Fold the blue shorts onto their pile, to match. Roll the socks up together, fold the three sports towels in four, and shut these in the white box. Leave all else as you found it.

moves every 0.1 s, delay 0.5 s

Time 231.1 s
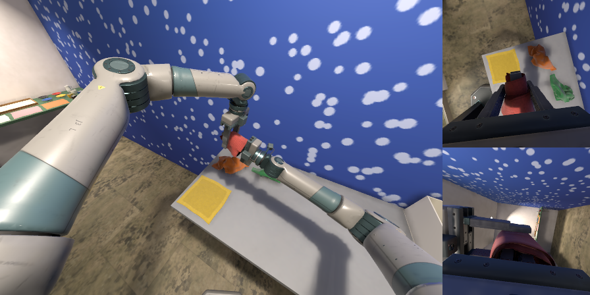C540 R502601393423483561485598509010e616622294 L510609385486598511562500578060e443530341 E503540

L501499497
hold
hold
hold
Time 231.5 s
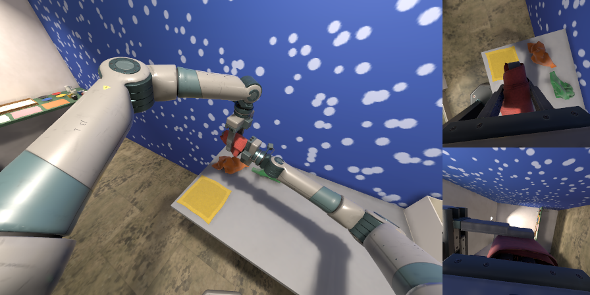C540 R502601393423483561485598509010e615622294 L514610382486598511562500578060e446529341 E503540

hold
hold
R498498499
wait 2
R498499499
hold
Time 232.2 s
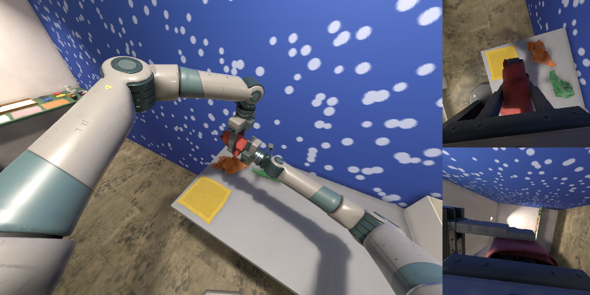C540 R502601393423483561485598509010e615622294 L515610381486598511562500578060e447529341 E503540

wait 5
L499499499500500499496
hold
L498499498500500500496
L498499498
L499499498500500500496
hold
L499499498500500500496
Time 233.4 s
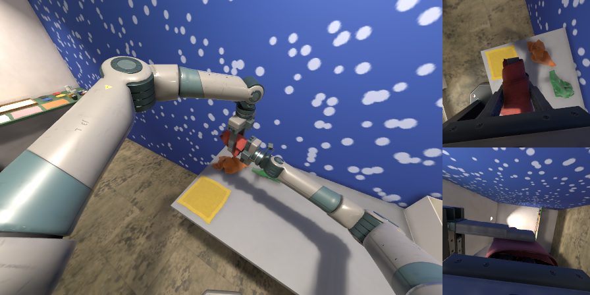C540 R502601393423483561485598509010e615622294 L515610381487599511562500578057e446529341 E503540

hold
L498499498500500500496
hold
L498499498500500500496
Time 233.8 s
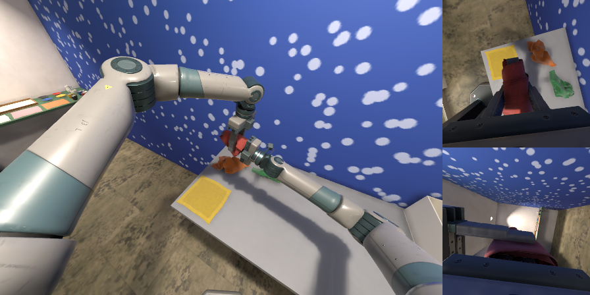C540 R501601393423483561485598509010e615622294 L515610381487599510562500578051e446529341 E503540

hold
hold
hold
L498499498500500499496
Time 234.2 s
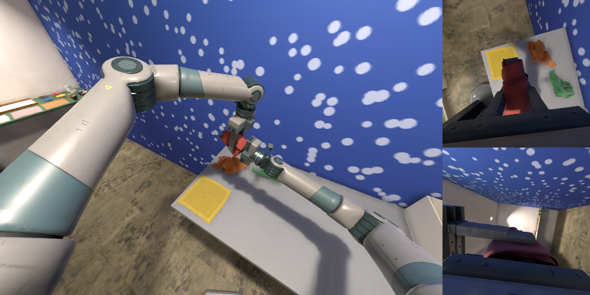C540 R501601393423483561485598509010e615622294 L515610381486599510562501578046e447529341 E503540

hold
L498499498500500500505
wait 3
L496499500
L494498501
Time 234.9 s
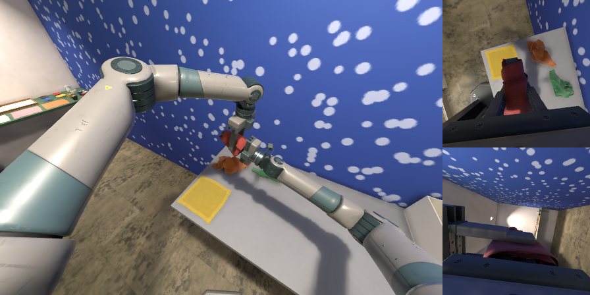C540 R501601393423483561485598509010e615622294 L515610381487599510562500578044e446529341 E503540

L492498503
L490498504
L489497505
L488497506
L488497506
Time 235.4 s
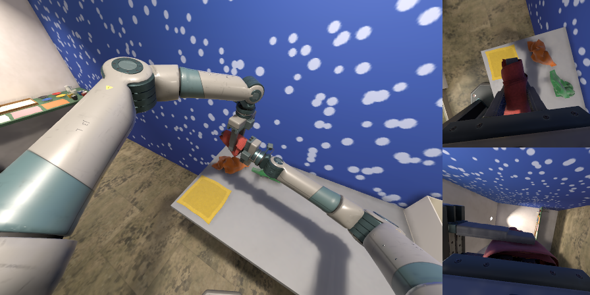C540 R501601393423483561485598509010e615622294 L515610381486599510563501578044e446529341 E503540

L488497506
L488497506501499500500
L488497506
hold
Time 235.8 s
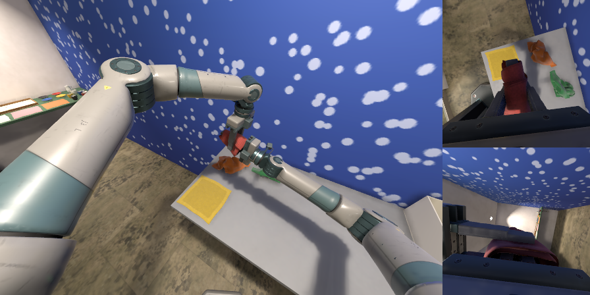C540 R501600393423483561485598509010e615621295 L513610383487599510563501578044e445529341 E503540

L492498503
hold
hold
L494499501
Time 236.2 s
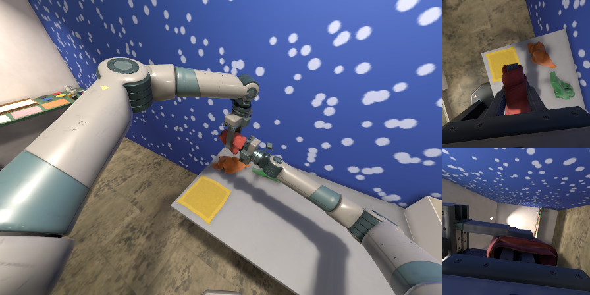C540 R500600393423483561485598509010e615621295 L511609384487599510563501578044e444530341 E503540

hold
hold
hold
hold
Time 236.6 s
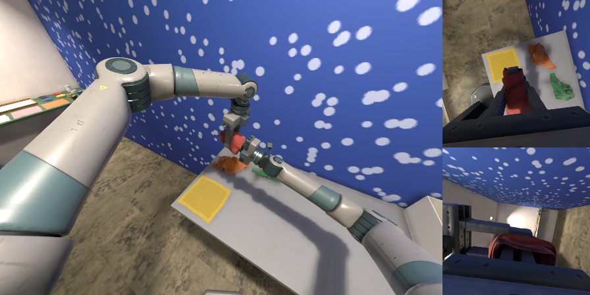C540 R500600393423483561485598509010e615621295 L510609385487599510563501578044e443530341 E503540

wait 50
R503500498499500500503 L494499501501499500510
L494499501501499500506
hold
hold
hold
hold
hold
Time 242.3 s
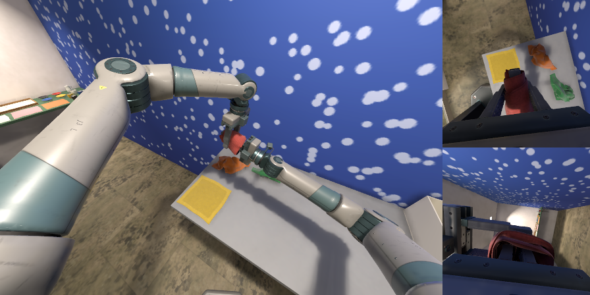C540 R501600393423483561485599509013e616621294 L509609386486599510562500578051e443530341 E503540

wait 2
L497499499
L496498500
L494498502
L493498503
L493498503
L493498502
L493498502
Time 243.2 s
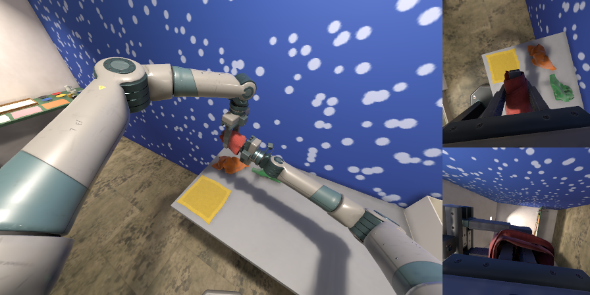C540 R501600393423483561485599508013e616621295 L509609386486599511562500578051e442529341 E503540

L493498502
hold
hold
L497499500
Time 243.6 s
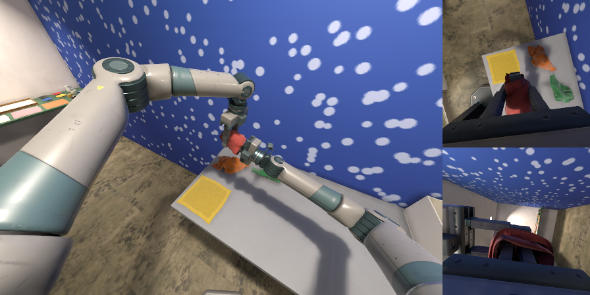C540 R501600393423483561485599508013e616621295 L508609387486599511562500578051e441530341 E503540

hold
hold
hold
hold
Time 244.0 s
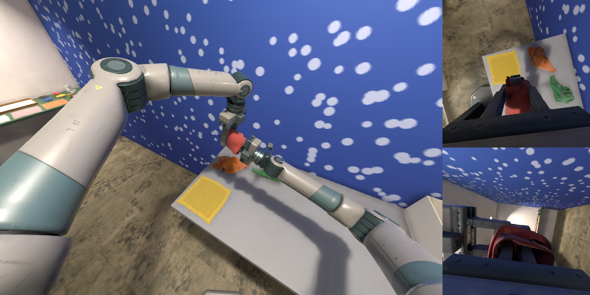C540 R501600393423483561485599508013e616621295 L506608388486599511562500578051e441530341 E503540

L498499498500500500523
hold
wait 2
L499499499
hold
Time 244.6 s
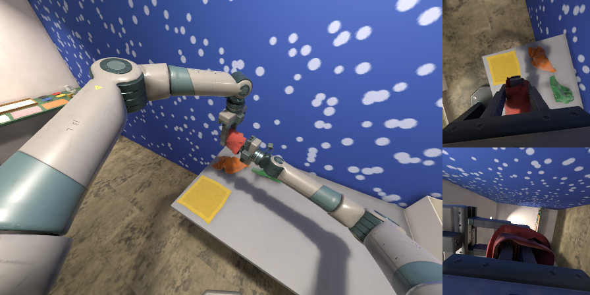C540 R501600393423483561485599508013e616621294 L506608388486598511562500578065e441530341 E503540

hold
L501499497
L503500495
L508501491e509500500
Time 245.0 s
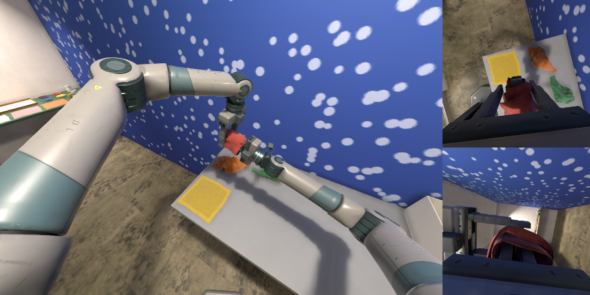C540 R502601393423483561485599508013e616621294 L506608388486598510562500578073e440530341 E503540

R499499499501500500510 L513502488e512501500
L518503485e516502500
L520503483e517503500
L521503483e518504500
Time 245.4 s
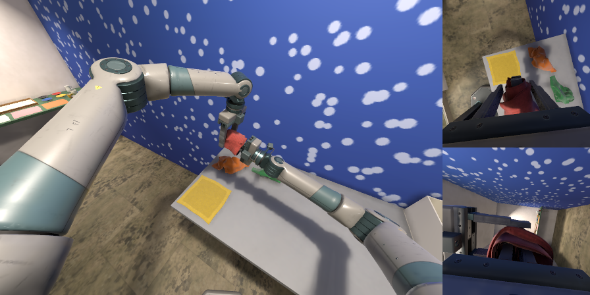C540 R502601393423483561485599508013e616621294 L507608388486599510562500578073e441530341 E503540

L519503484e517504500
L515503487e514504500
L511502490e509502499
L506500493
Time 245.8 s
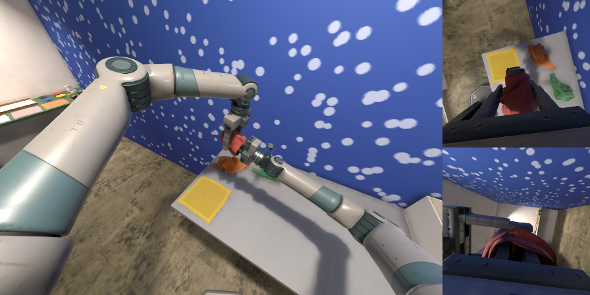C540 R502601393423483561485598509022e615621294 L513610383486598511562500578073e445529341 E503540

hold
L499499498
R499499498500500500490
hold
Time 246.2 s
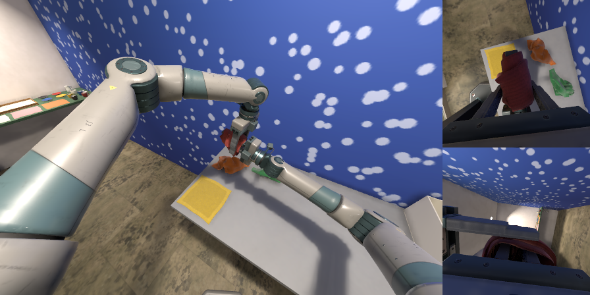C540 R501601393423483561485598509022e615621294 L519611379486598511562500578073e449529341 E503540

hold
hold
hold
hold
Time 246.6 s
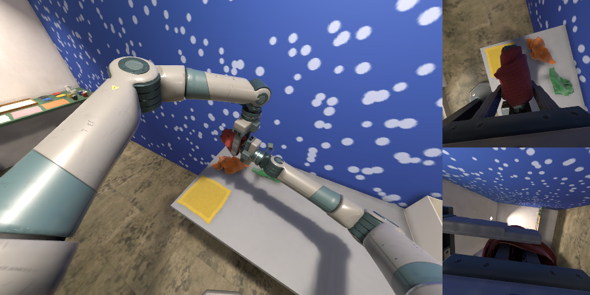C540 R501601393423483561485598509013e615621294 L520611378486598511562500578073e450529341 E503540

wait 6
R498498499500500500494 L499491498
R498498499500500500494 L499483498
R498498499500500500494 L499475498
R499499498 L499471498
L499468499
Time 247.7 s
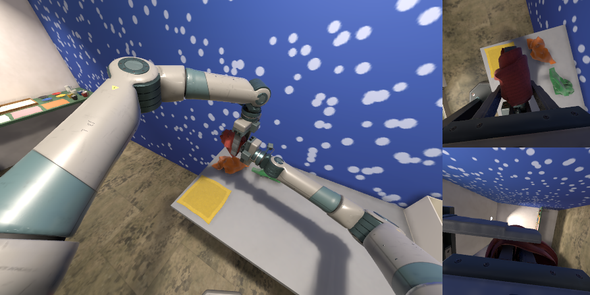C540 R502601393423483561485598509012e615622294 L520611378486598511562500578073e450529341 E503540

L499466499e503484495
L499465499e503483494
L499465499500500500489e503484494
L496465501e501486494
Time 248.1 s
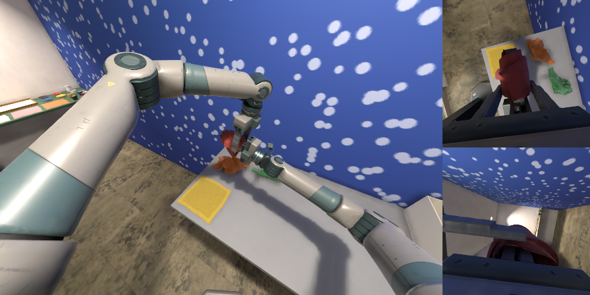C540 R501600393423483561485598509007e615621294 L520604378486598511562500578073e450526340 E503540

L492465503500500500489e499488495
L487465507e497487495
L484465509500500500488e496488495
L484468510e497490496
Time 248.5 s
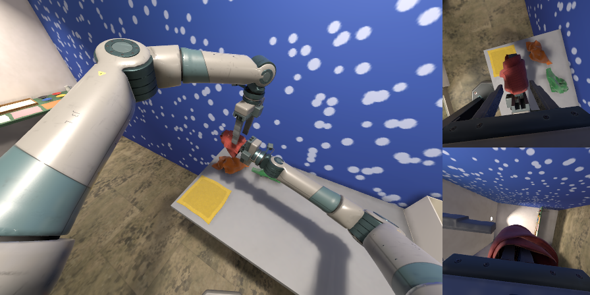C540 R502601393423483561485598509007e615622294 L520592378486599511562500578062e450519337 E503540

L486474509e498493497
L490484505500500500500
R499499499
L498498499
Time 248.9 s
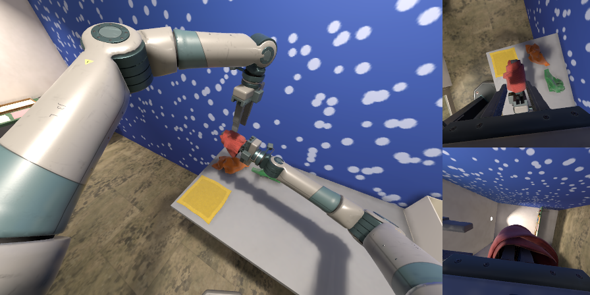C540 R502601393423483561485598509007e615622294 L516578381487599510562500578039e449513335 E503540

hold
hold
R499499499515503488500
R498499499530507476500
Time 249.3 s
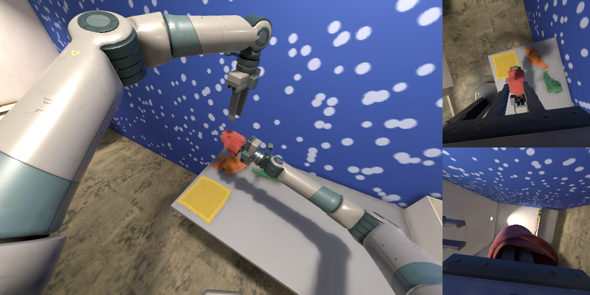C540 R502601393423483561485598509007e615622294 L513573383487599510562500578039e447511334 E503540

R498499499541509468500
R498498498543509466500
R499499498543509466500
R499498499543510466500
R499499499543510466500
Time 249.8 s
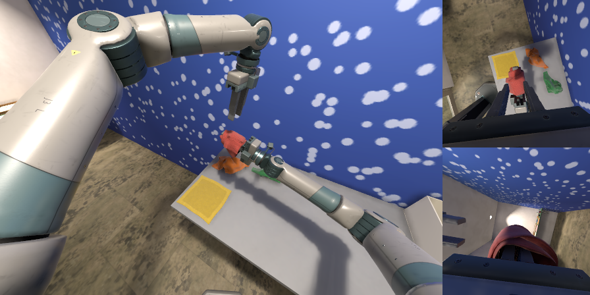C540 R502601393423483561498597525007e615622294 L513573383487599510562500578039e448511334 E503540

R499498499543510466500
R499499498543509466500
R499499498543509466500
R498499498543509467500
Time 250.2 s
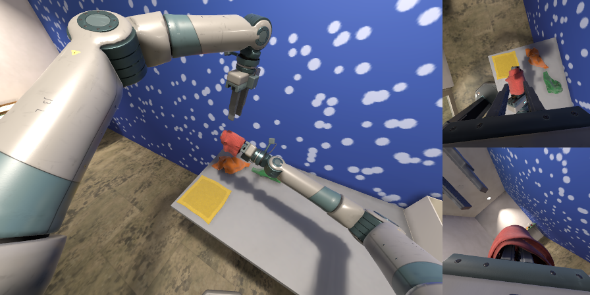C540 R501601393423483561543556571007e615621294 L513573383487599510562500578039e448511334 E503540

R498499499542510467500e500496504
R498499498540509468500e508483511
R499497498539509469500
R498498497539508469500e504488507
